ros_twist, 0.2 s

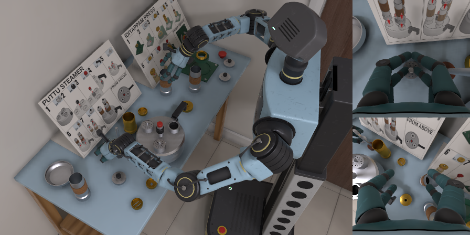R 510 -204 961, 54 16 -83, 28 -96 0, 65, tips 19 -41 131, 19 41 131, -19 41 131, -19 -41 131. L 683 137 791, 59 -23 -78, -36 -93 0, 0, tips 19 7 130, 19 -7 130, -19 -12 131, -19 12 131. Base. Camera 187 820 2022, 16 -59 -79, -96 -26 0

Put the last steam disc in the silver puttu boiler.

right_twist: {linear: {x: 0.000, y: 0.000, z: 0.000}, angular: {x: 0.00, y: 0.00, z: 0.00}}
right_gripper: {position: 0.065}
right_thumb: {thumb_x: 0.000, thumb_y: 0.000, thumb_z: 0.000}
right_index: {index_x: 0.000, index_y: 0.000, index_z: 0.000}
right_middle: {middle_x: 0.000, middle_y: 0.000, middle_z: 0.000}
right_ring: {ring_x: 0.000, ring_y: 0.000, ring_z: 0.000}
left_twist: {linear: {x: 0.000, y: 0.002, z: 0.066}, angular: {x: 0.00, y: 0.00, z: 0.00}}
left_gripper: {position: 0.000}
left_thumb: {thumb_x: 0.000, thumb_y: 0.000, thumb_z: 0.000}
left_index: {index_x: 0.000, index_y: 0.000, index_z: 0.000}
left_middle: {middle_x: 0.000, middle_y: 0.000, middle_z: 0.000}
left_ring: {ring_x: 0.000, ring_y: 0.000, ring_z: 0.000}
cmd_vel: {linear: {x: 0.000, y: 0.000}, angular: {z: 0.00}}
